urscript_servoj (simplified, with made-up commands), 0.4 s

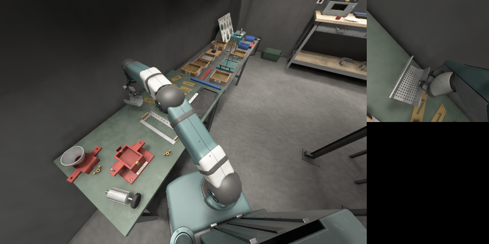R joints -24 52 49 52 -20, 718 291 105, -5 -25 -97, 75 63 -20, 0, tips 33 50 119, 21 46 121, 4 46 118. Torso joints 504. Base. Camera 12 154 648, 59 -15 -79, -25 -97 0
servoj([-0.4133, 0.9162, 0.8518, 0.9048, -0.3568])
rq_move(255)
set_thumb([0.033, 0.050, 0.119])
set_index([0.021, 0.046, 0.121])
set_middle([0.004, 0.046, 0.118])
set_torso([0.504])
set_base([0.000, 0.000, 0.0000])

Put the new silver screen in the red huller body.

servoj([-0.4156, 0.9108, 0.8587, 0.9031, -0.3546])
set_thumb([0.011, 0.063, 0.112])
set_index([0.020, 0.040, 0.118])
set_middle([0.005, 0.047, 0.118])
set_base([-0.035, 0.000, 0.0278])
